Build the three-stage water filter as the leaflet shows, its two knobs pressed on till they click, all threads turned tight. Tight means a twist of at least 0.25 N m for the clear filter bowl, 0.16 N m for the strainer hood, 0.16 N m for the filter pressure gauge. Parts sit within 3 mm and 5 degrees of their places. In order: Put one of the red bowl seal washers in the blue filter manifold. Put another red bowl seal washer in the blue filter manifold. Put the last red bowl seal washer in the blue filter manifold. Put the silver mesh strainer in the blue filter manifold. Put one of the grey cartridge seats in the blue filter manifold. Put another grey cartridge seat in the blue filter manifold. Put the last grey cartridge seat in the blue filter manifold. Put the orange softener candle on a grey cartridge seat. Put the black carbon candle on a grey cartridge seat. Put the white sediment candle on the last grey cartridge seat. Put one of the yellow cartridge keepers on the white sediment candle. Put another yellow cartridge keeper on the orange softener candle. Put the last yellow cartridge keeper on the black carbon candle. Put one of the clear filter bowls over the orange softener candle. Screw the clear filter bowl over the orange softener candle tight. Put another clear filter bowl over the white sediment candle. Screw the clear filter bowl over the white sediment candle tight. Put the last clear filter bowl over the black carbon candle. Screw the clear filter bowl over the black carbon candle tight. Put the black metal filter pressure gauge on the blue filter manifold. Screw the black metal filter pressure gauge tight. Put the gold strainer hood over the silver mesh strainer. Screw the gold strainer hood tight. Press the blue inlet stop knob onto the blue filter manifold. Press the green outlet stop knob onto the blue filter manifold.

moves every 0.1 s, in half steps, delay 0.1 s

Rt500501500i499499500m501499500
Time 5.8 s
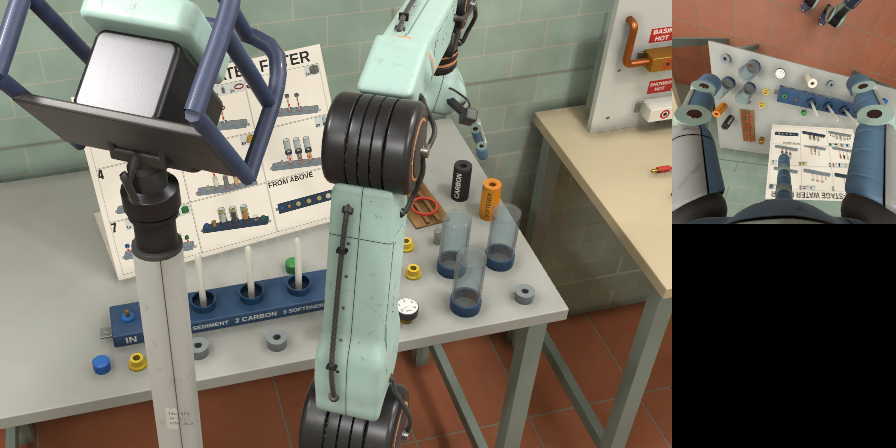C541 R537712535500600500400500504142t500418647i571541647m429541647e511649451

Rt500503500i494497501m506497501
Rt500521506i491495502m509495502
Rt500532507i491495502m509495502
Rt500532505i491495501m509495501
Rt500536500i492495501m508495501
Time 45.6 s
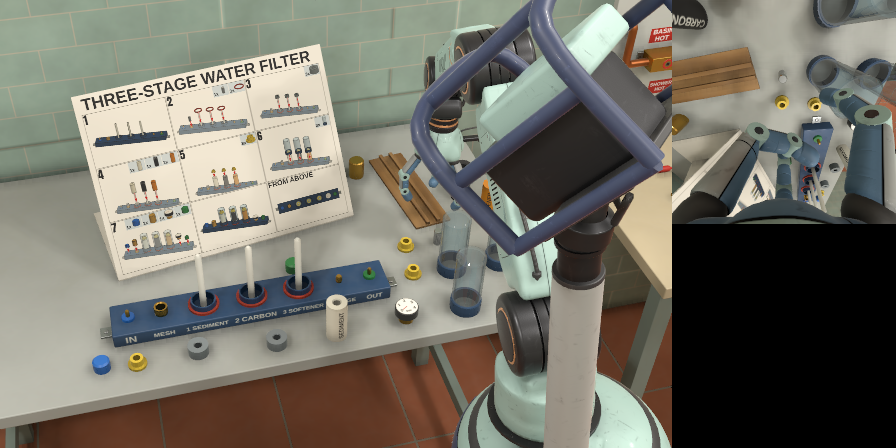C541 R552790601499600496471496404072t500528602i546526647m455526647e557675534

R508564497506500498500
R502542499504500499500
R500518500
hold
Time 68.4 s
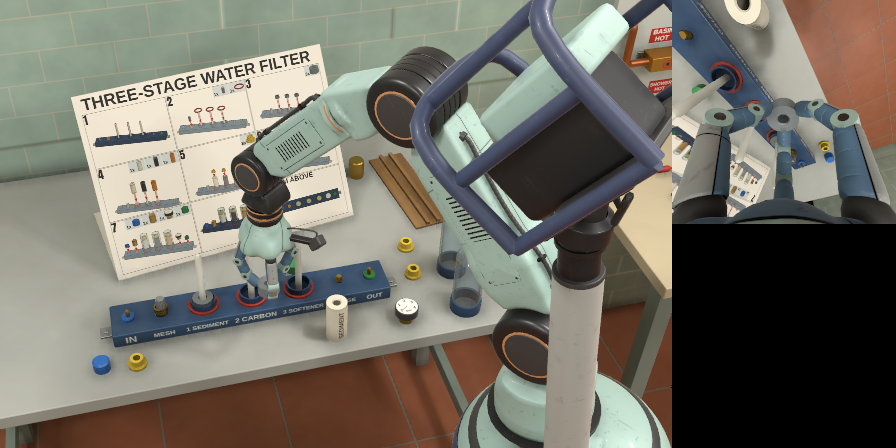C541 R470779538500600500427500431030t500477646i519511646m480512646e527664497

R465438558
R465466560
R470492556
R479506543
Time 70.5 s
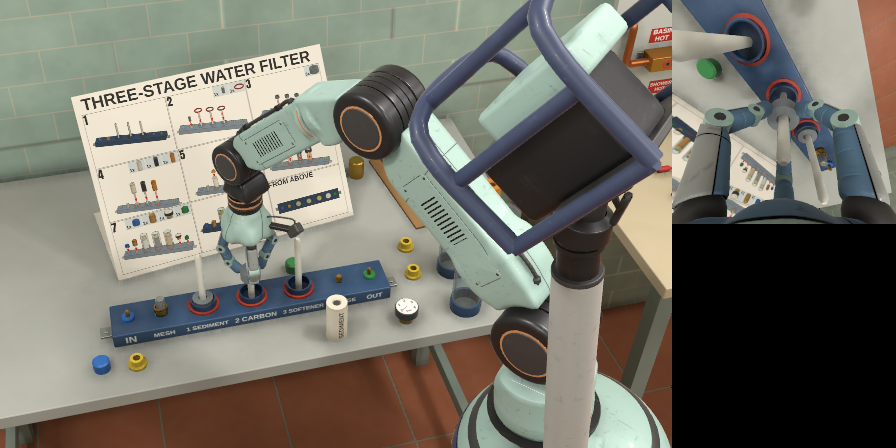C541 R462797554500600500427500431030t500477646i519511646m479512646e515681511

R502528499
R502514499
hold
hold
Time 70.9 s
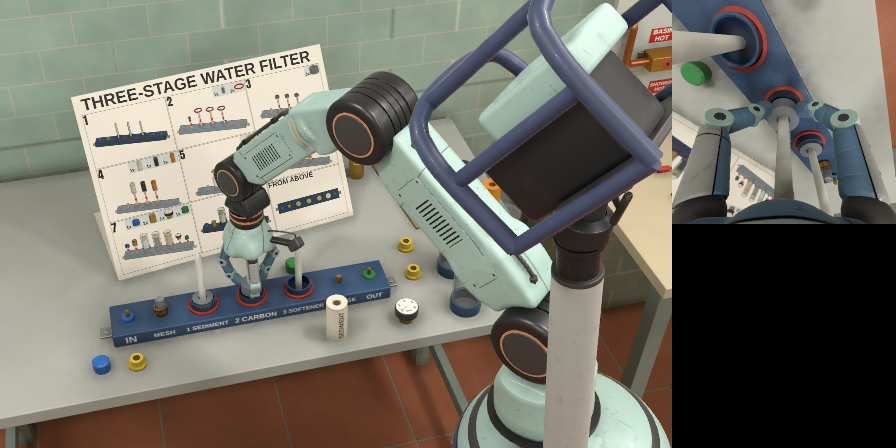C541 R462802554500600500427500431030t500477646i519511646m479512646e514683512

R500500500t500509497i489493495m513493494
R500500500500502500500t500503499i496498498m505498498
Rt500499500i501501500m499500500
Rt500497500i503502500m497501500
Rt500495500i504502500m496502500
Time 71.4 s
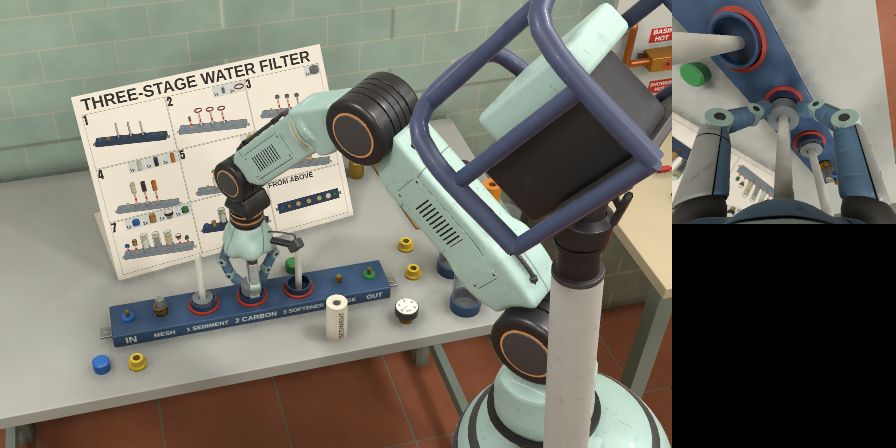C541 R462802554500600500427500432033t500476646i520512646m478513647e514683512

Rt500492500i508504500m494504500
Rt500494500i506503500
Rm497502500
R500498500t500498500i503502500m498501500
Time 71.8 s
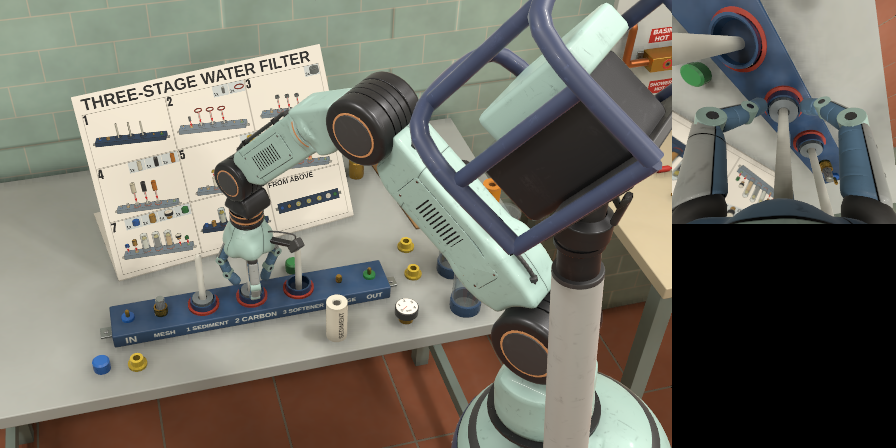C541 R462802554500600500427500432047t500468646i527516646m472516647e514683512

R500484500
R500466500m499501500
R502438499
R504414499
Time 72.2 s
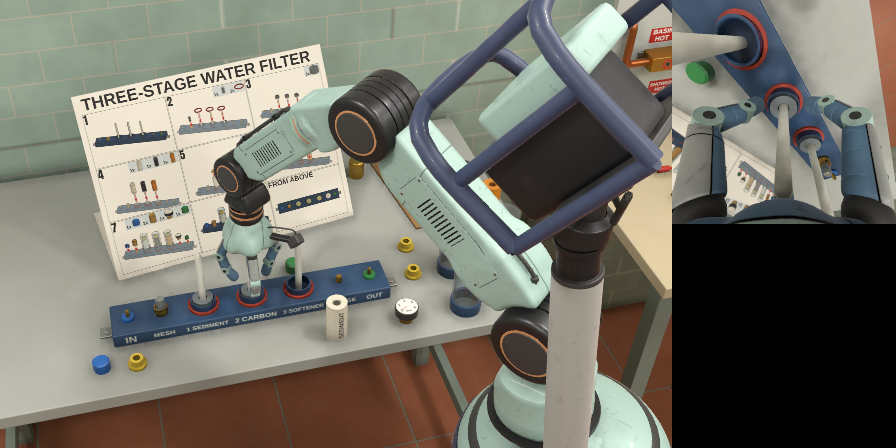C541 R462796554500600500427500432051t500467646i529517646m471517647e517679510

R513402502
R524406502
R541422503499502498500
R556442504
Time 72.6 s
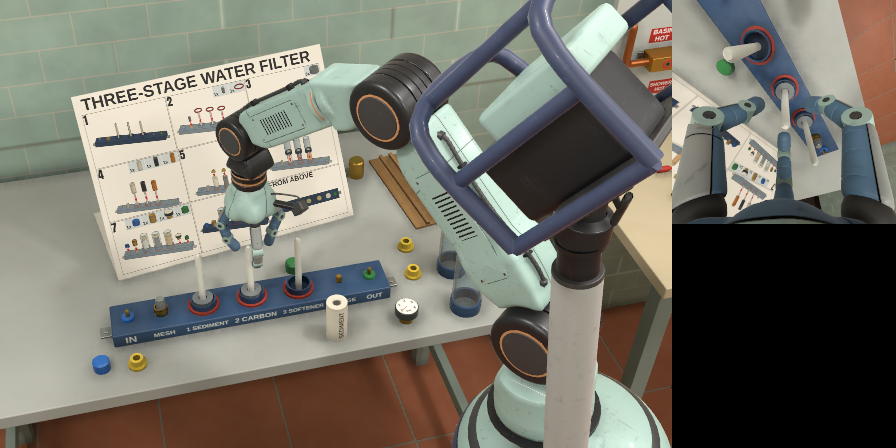C541 R466776554499600500426500432051t500467646i529517646m471517647e525669505

R576462506500502500500
R591482507
R599496507
R604502507499502498500
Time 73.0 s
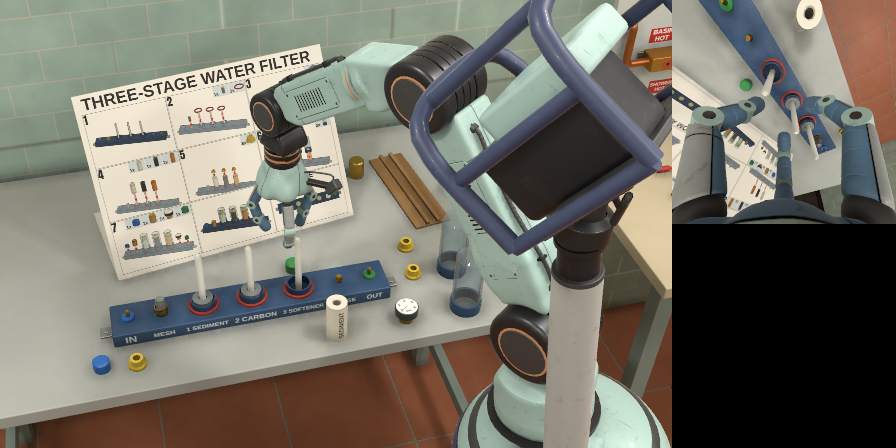C541 R484769555499600500426499433051t500467646i529517646m471517647e537660500

R606502509
R606502509
R604502507499502498500
R604504507
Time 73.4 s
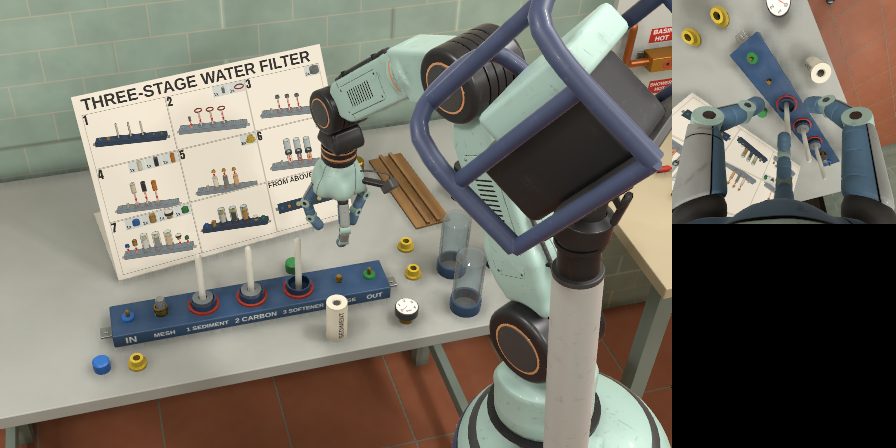C541 R508770557499600500425499434051t500467646i529517646m471517647e547655497

R604504507
R604504507501502497500
R604506509
R604508509499502498500
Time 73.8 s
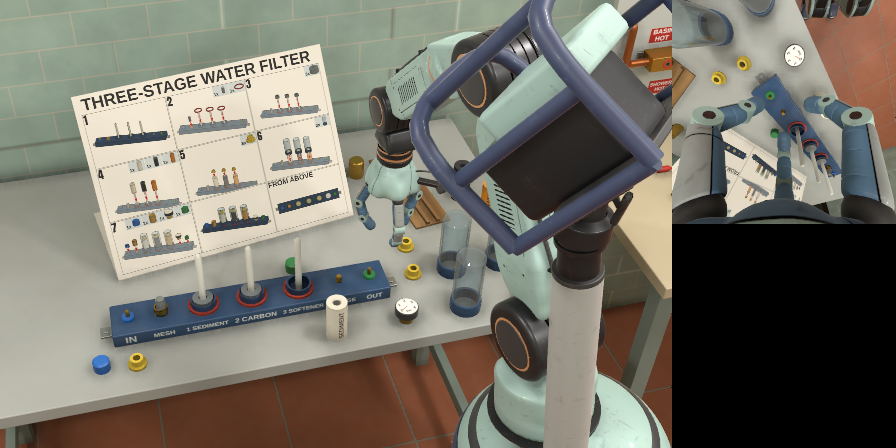C541 R531770558499600500424500435051t500467646i529517646m471517647e555652494

R604510507
R604508507
R604508509502502499500
R604510509
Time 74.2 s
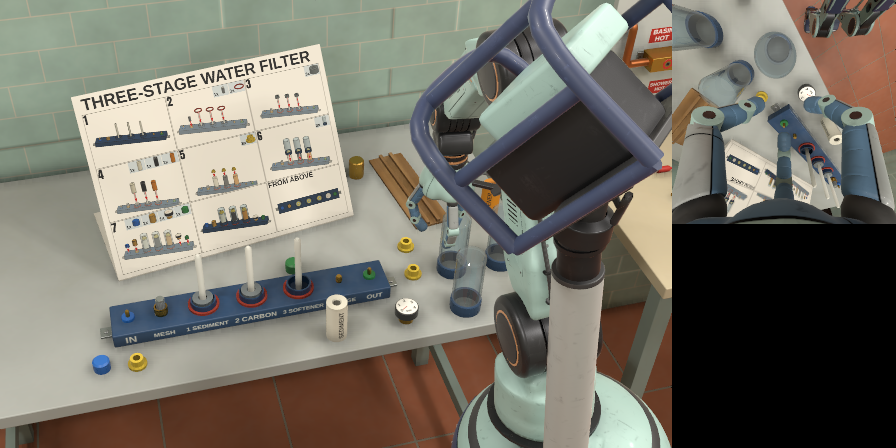C541 R554772559499600500423499436051t500467646i529517646m471517647e561651495

R602516510499502498500
R601522510
R594538509
R580556507501502497500
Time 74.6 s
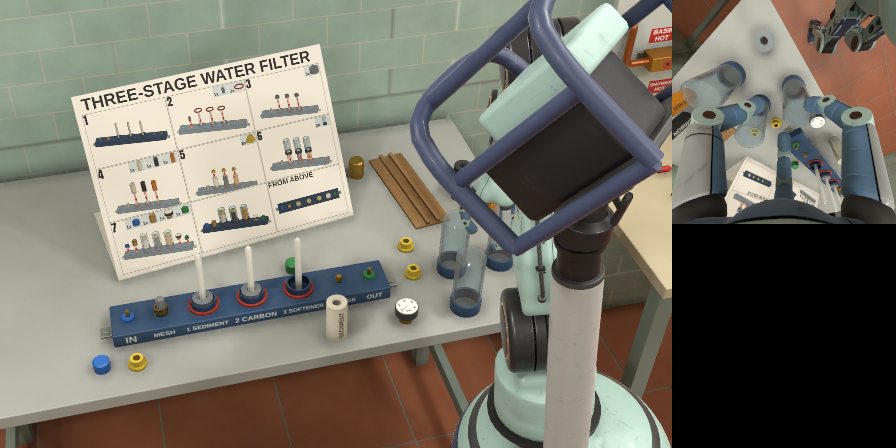C541 R577776560499600500422499437051t500467646i529517646m471517647e567653501

R564574508
R549588507
R533590504
R517582501499502498500
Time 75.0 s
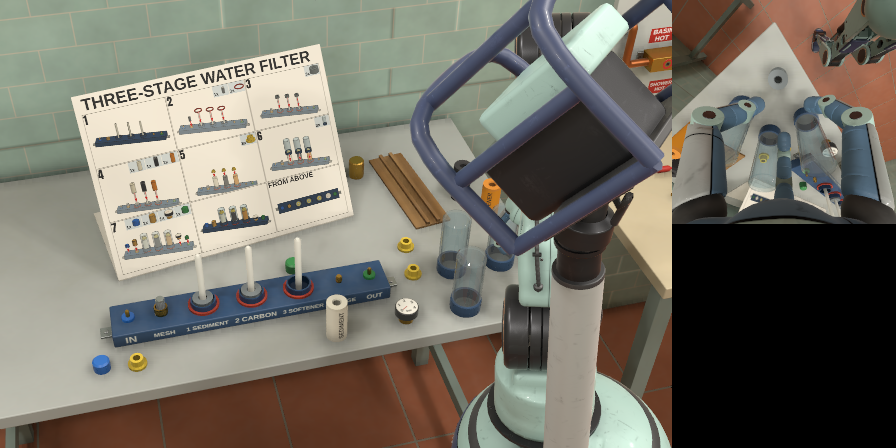C541 R590794561499600500422499438051t500467646i529517646m471517647e574660517

R506564500
R502544499
R500522500
hold
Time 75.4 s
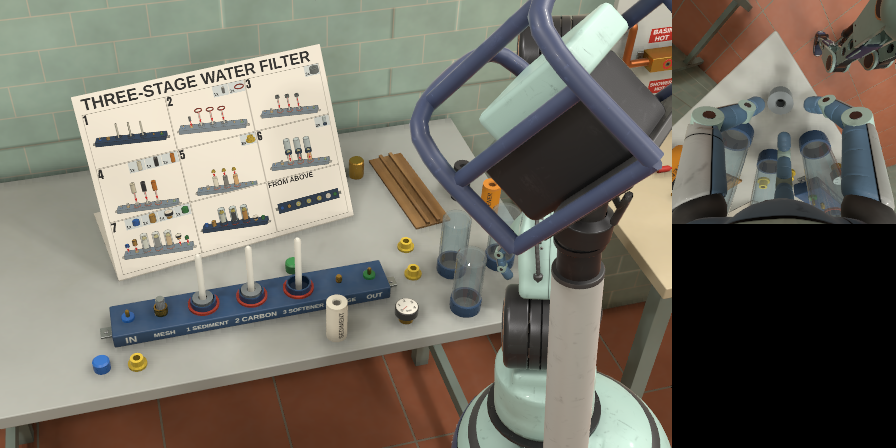C541 R591806561500600499421499438051t500467646i529517646m471517647e576666526

R500500500
hold
hold
R501508502
R502518506
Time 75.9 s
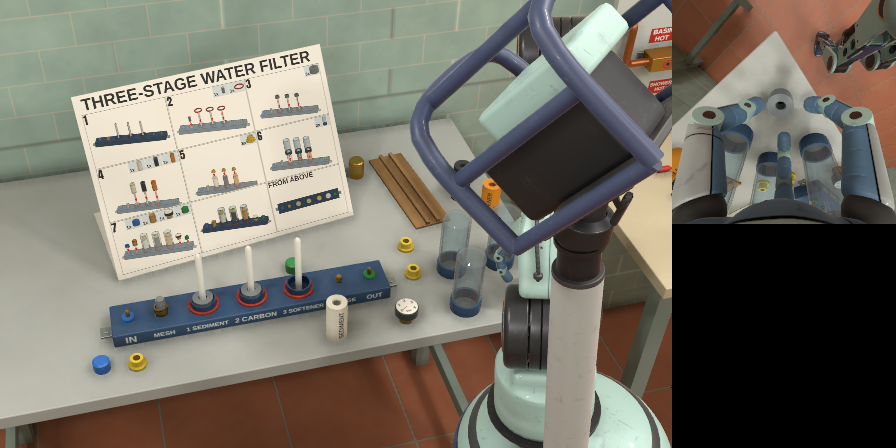C541 R591807561500600500421500438051t500467646i529517646m471517647e576666526

R502524506
R501526504
R501524504
R501518502
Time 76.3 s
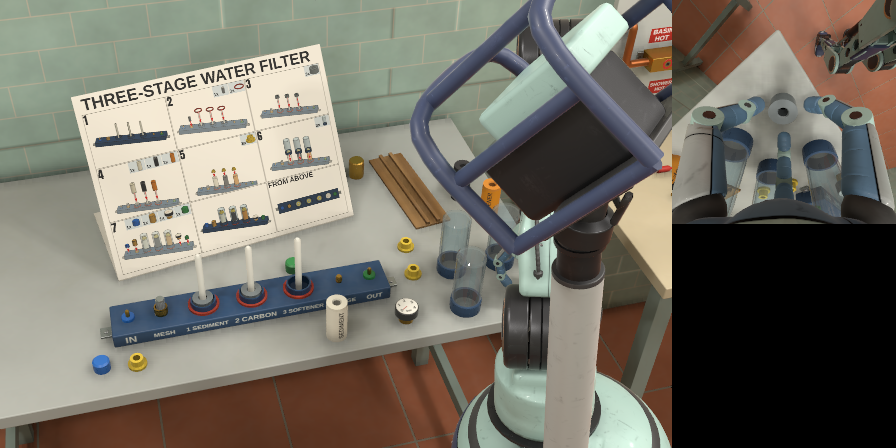C541 R592812562500600500421500438051t500467646i529517646m471517647e577670531

R500508500
hold
hold
Rt500504501i496498501m505497500
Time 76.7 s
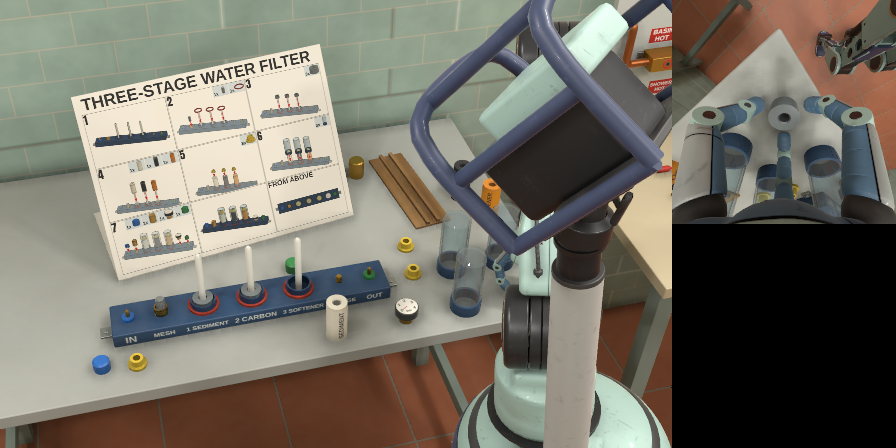C541 R592814562500600500421500438051t500467646i529517646m471517647e577671532

hold
Rt500504500i496497500
Rt500506500i495497500m505497500
Rt500506500i495497500m505497500
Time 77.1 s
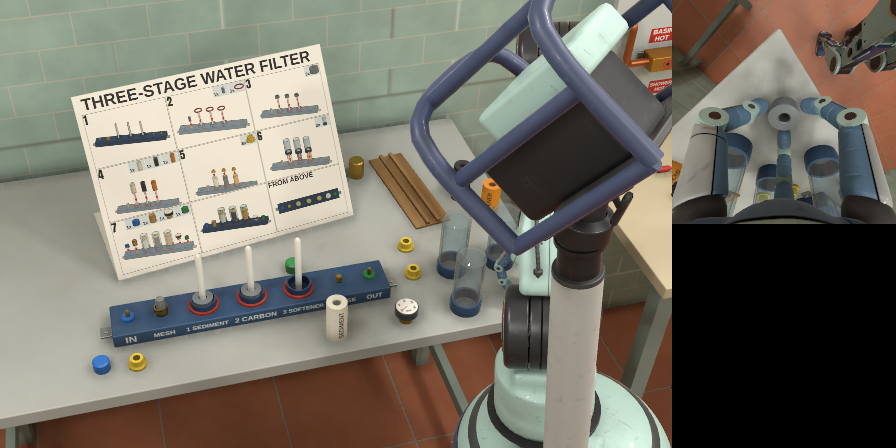C541 R592814562500600500421500438041t500472647i525515647m476514647e577671532

Rt500505500i495497500m505497500
Rt500506500i495497500m505497500
Rt500502499i498499499m502499499
R500502500t500506497i492495496m507496496
Rt500511495i486492493m514492493
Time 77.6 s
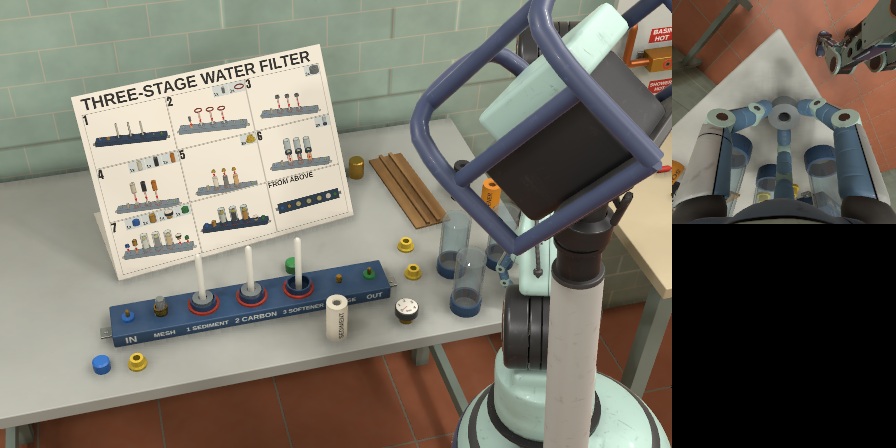C541 R592814562500600500421500438033t500476647i522513647m479512647e577671532

Rt500514494i483490491m517490491
Rm516490492
R500496500i484490492
R500480500
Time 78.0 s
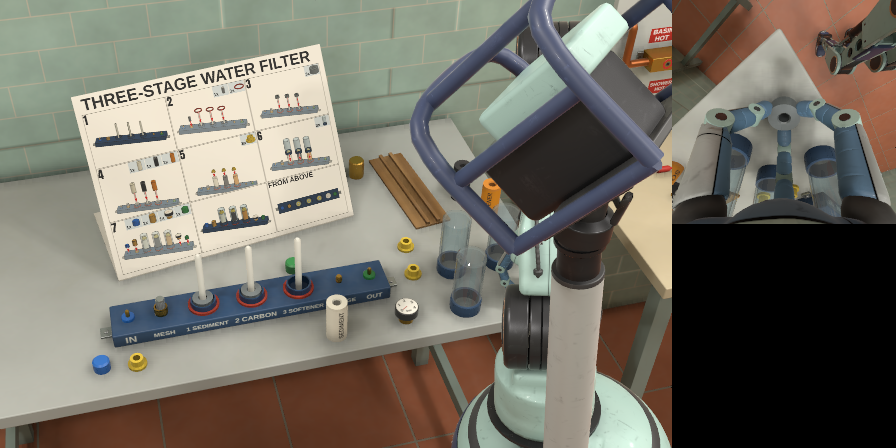C541 R592814562500600500421500438030t500477646i520512646m480512646e577671532

R500458500
R496428499
R489406499
R478398499
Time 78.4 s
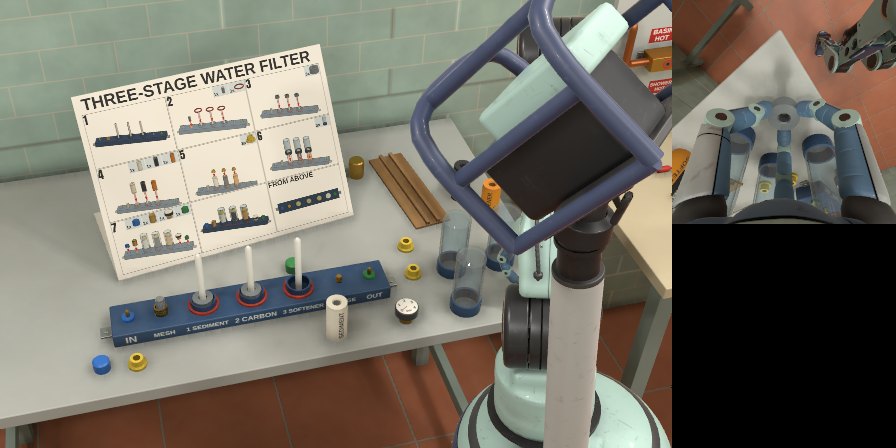C541 R591802563500600500421500438030t500477646i520512646m480511646e574662520

R468398498500500500500
R455404498
R441416499
R423434498
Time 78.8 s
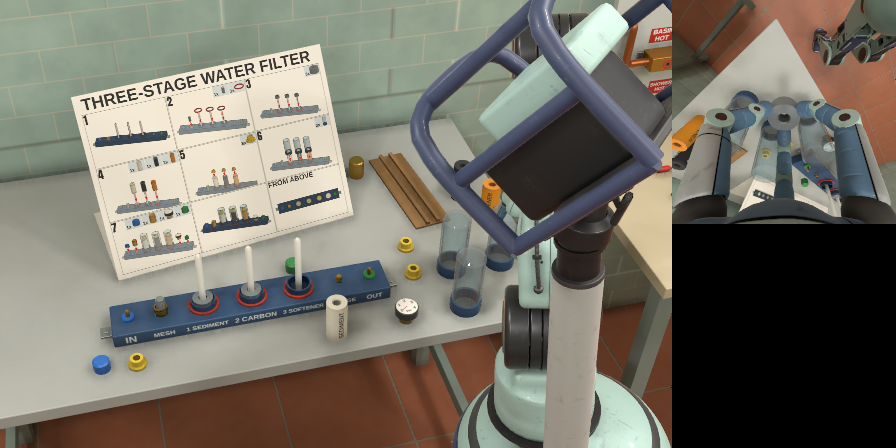C541 R583780562500600501421501438030t500477646i520512646m480511646e567653502

R412454496
R401474495
R393490496
R391500496
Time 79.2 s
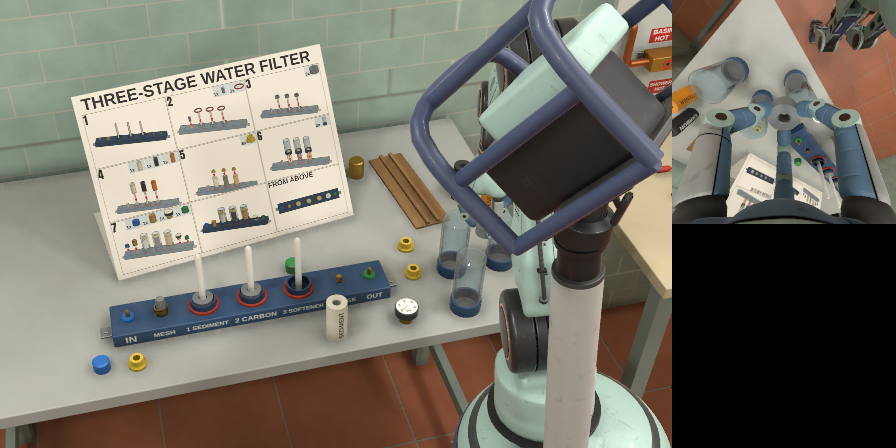C541 R563771562501600500421501438030t500477646i520512646m480511646e561651495

R389504495
R391506496i485490493
R391506496
R389504497
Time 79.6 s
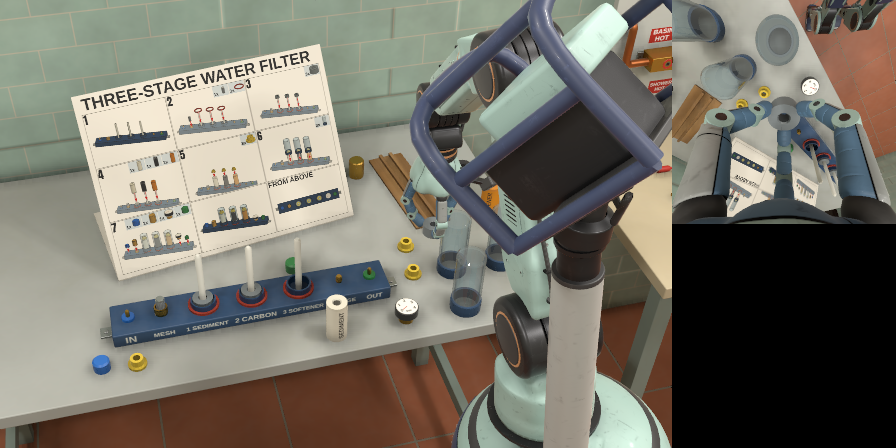C541 R539771561501600500421501438030t500477646i520512646m480511646e555653497

R387504498
R389504495
R389502495
R389500497
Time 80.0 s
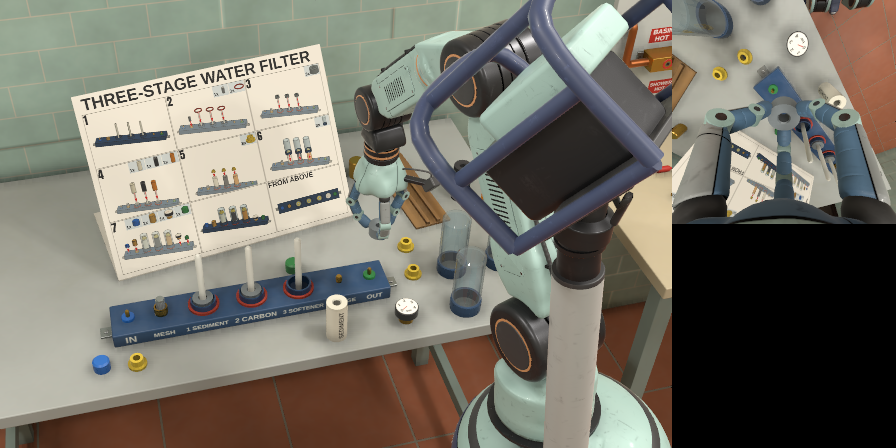C541 R514771561501600500421501438030t500477646i520512646m480511646e546656500

R389498497
R398498498
R413502498
R438506498
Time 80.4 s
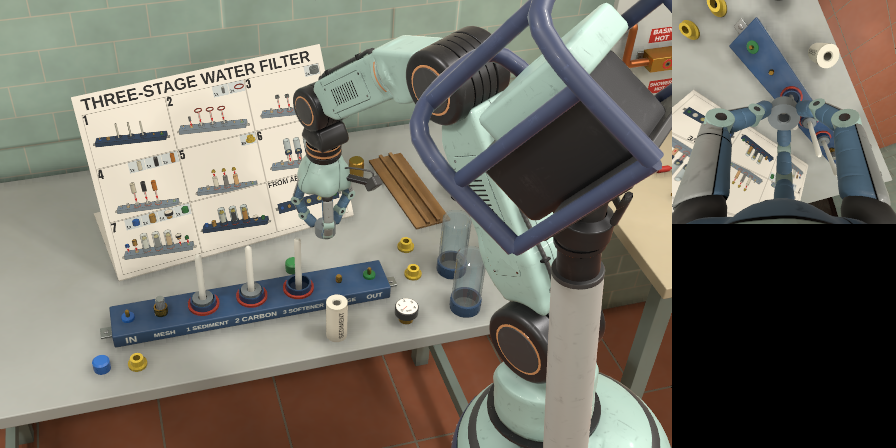C541 R491771560501600500421500438030t500477646i520512646m480511646e536662503

R461508498
R483506499
hold
R500500500
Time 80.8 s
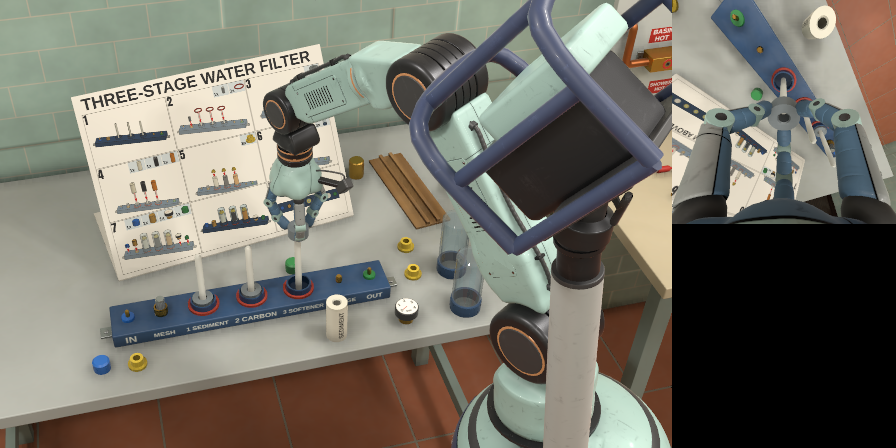C541 R484772560500600500421500438030t500477646i520512646m480511646e533664505

R500500500
R500502500
R500510500i486489493m515490493
R501518502
R501522502
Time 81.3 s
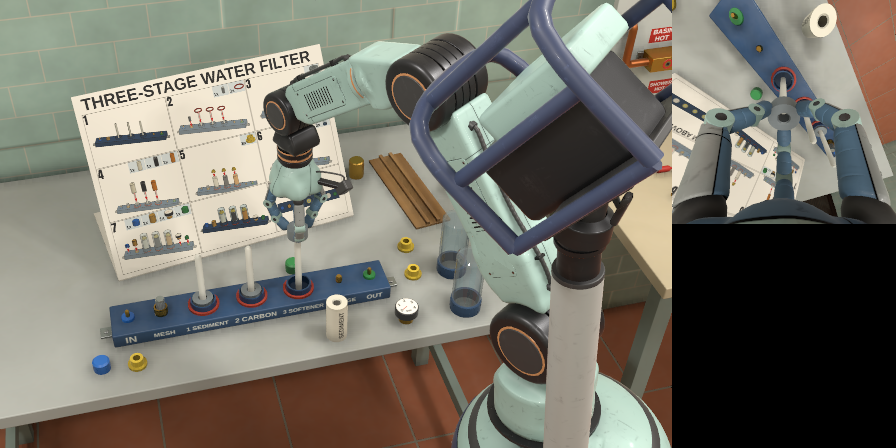C541 R484774560500600500421500438030t500477646i520512646m481511646e533665505

R500526500
R500540500
R500558500
R502572499
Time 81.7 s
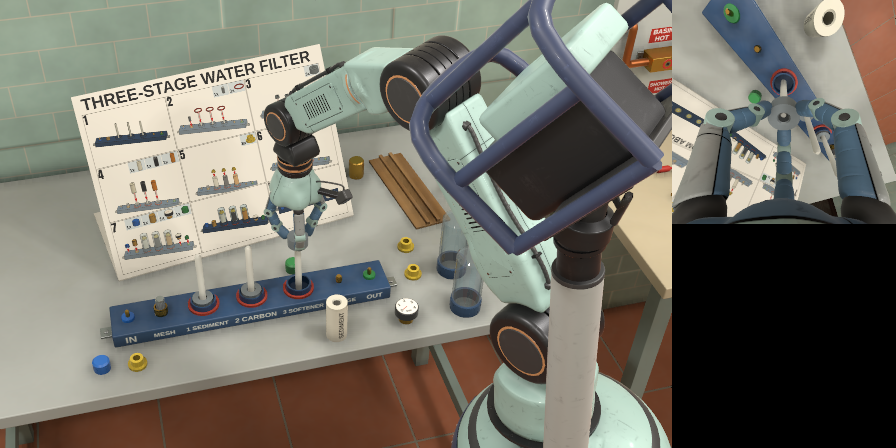C541 R484781560500600500421500438030t500477646i520511646m481511646e530668508

R502576499
R502568499
R502556499
R502542499
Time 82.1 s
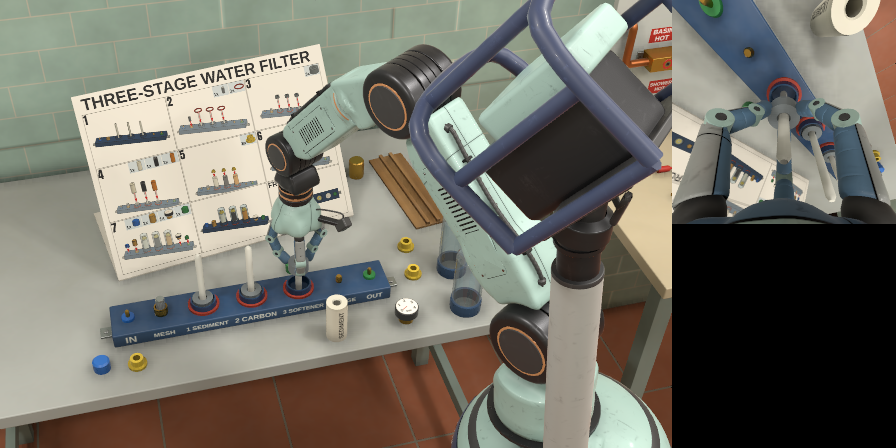C541 R484797560500600500421500438030t500477646i520512646m480511646e525674513

R502526499
R500512500
Rt500514494m514489492
R502500499
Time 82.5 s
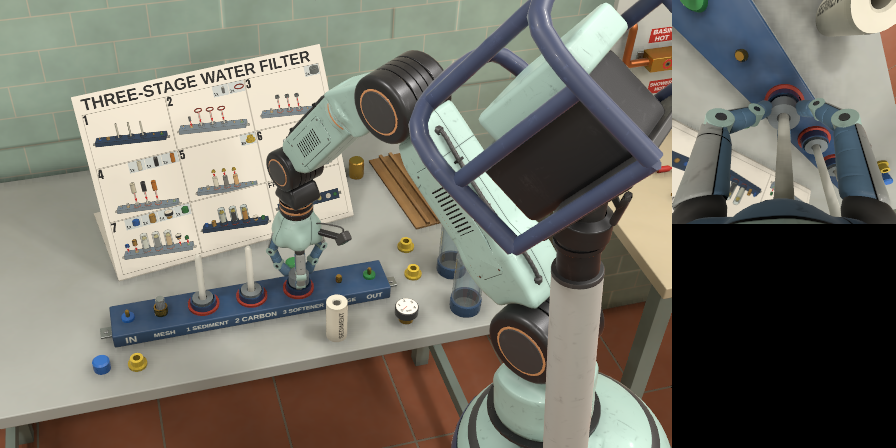C541 R483802560500600500421500438030t500477646i520512646m481511646e524676515

hold
Rt500511496i489492495m511492495
Rt500504499i496497499m504497499
R500500500t500499500i501500500m499501500
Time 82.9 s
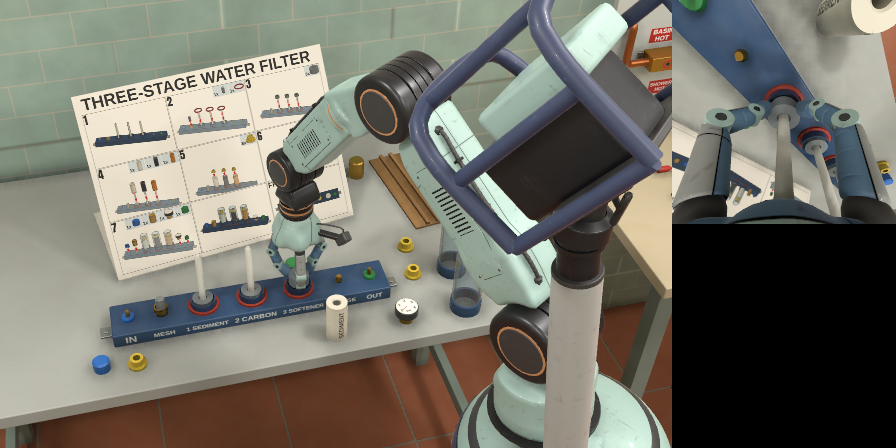C541 R484802560500600500421500438031t500477647i520512646m480511647e524676515

Rt500497500i503501500m498502500
Rt500495500i505502500m496502500
Rt500492500i508504500m492504500
Ri506503500m494503500
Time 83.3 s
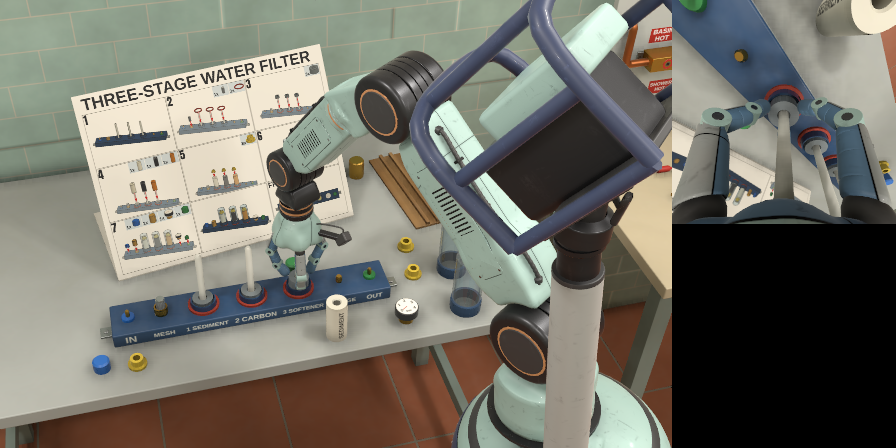C541 R484802560500600500421500438041t500471647i525514647m476514647e524676515

Rt500496500i503502500
Rt500498500i502501500m497502500
R513494508
R529486522i501501500m499501500
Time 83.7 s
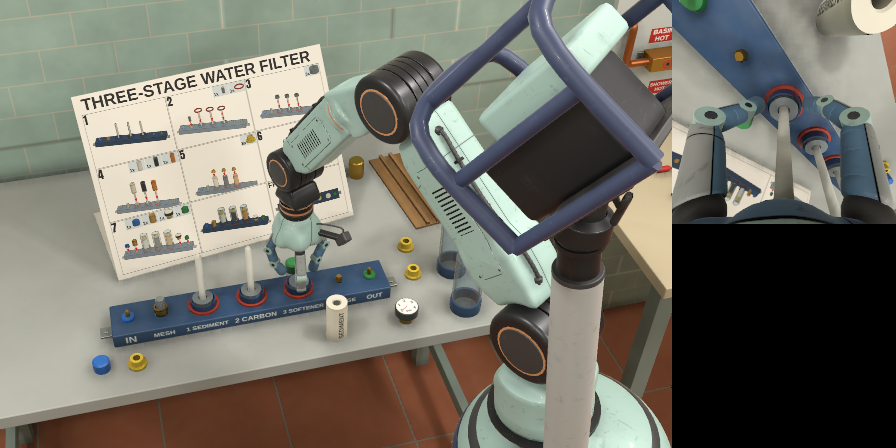C541 R485801561500600500421500438051t500467647i529516647m471517647e524676515

R551482540
R572482556
R583484565
R588486567
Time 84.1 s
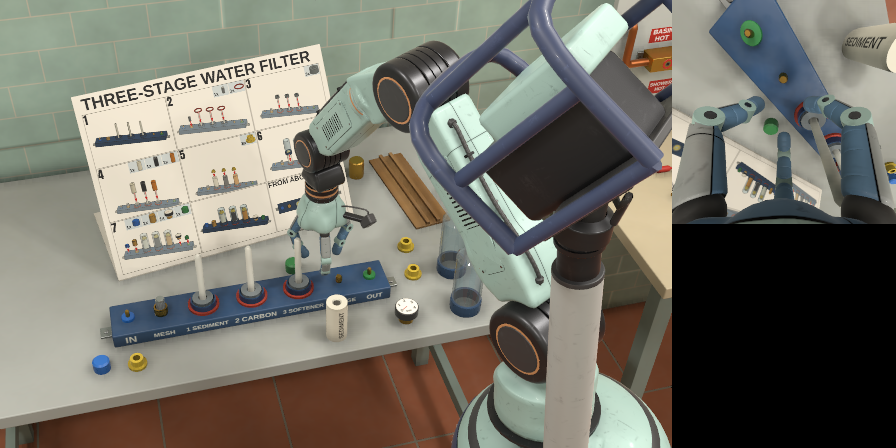C541 R499797572499600500421499438052t500466647i529517647m471517647e532673519

R588488567
R588488567501500497500
R588486567
R588484567
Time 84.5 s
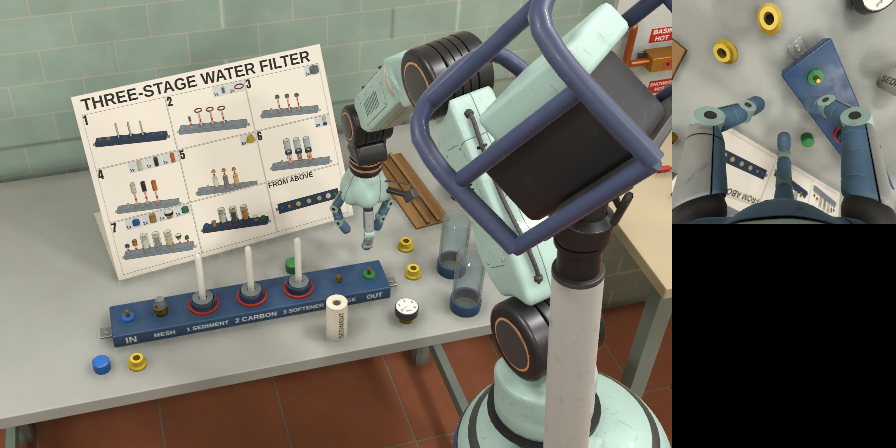C541 R519794587500600500421500438052t500466647i529517647m471517647e542673525

R589484565
R589484565
R589482563
R591482562
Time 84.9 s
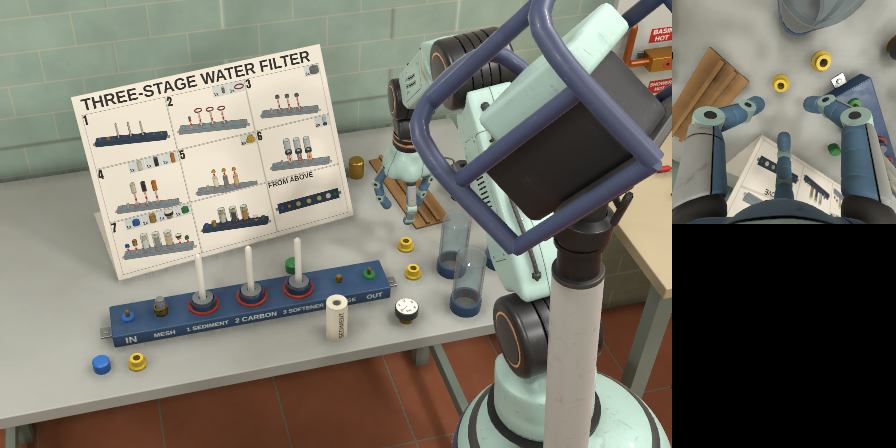C541 R540791600500600500421500438052t500466647i529517647m471517647e551675532

R592484562
R594488559
R595494557
R598498552
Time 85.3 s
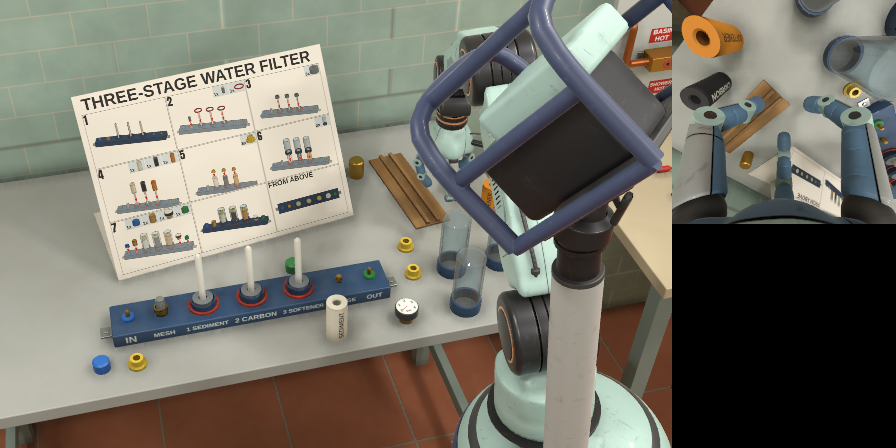C541 R561788613500600500421500438052t500466647i529517647m471517647e562679539

R594502548
R582506542
R561508532
R541508522
